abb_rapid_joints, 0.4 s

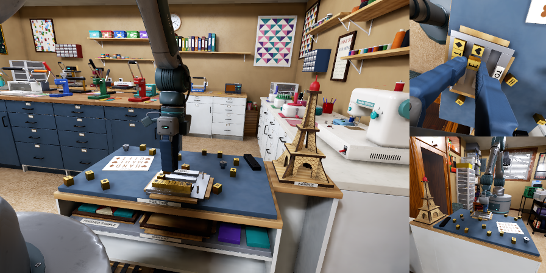R joints -5 35 115 -2 36 83, 496 35 72, -9 -3 -100, 97 22 -10, 21. Torso joints 206. Base. Camera 11 -259 340, 89 35 -30, 38 -92 3
MoveAbsJ [-4.8,34.7,114.7,-1.7,36.0,83.3], vmax, fine, tool0;
g_MoveTo 21.4;
Set_torso [205.7];
Set_base [0.0,0.0,0.0];

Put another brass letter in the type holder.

MoveAbsJ [-4.7,35.9,114.6,-1.7,34.9,83.3], vmax, fine, tool0;
g_MoveTo 19.5;
Set_base [0.1,0.1,0.0];
